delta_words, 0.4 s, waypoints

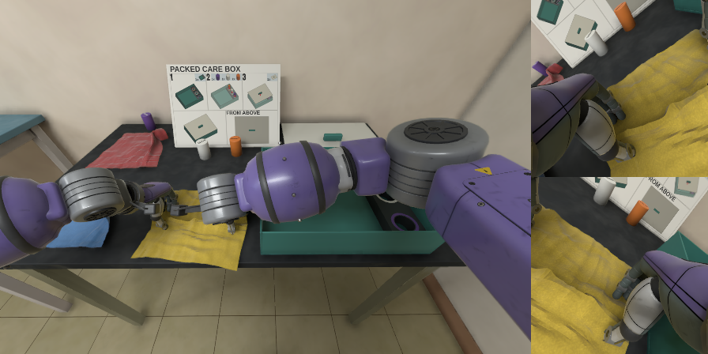R -81 424 309, 0 100 1, 4 -1 100, 46, tips 14 4 124, 21 62 125, 4 68 125, -12 64 122. L -259 424 316, 0 100 1, -4 1 -100, 39, tips 15 -14 125, 21 -67 125, 4 -68 125, -12 -64 122. Base. Head 0 42. Camera 439, 0 67 74, 100 0 0

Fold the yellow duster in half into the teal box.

R down 2 away 7 tipaway 0 close 8t500502500i500493501m500493501r500492500 L down 2 away 7 tipaway 0 close 24t500490500i500508500m500508501r500508500 B500500500 E500499
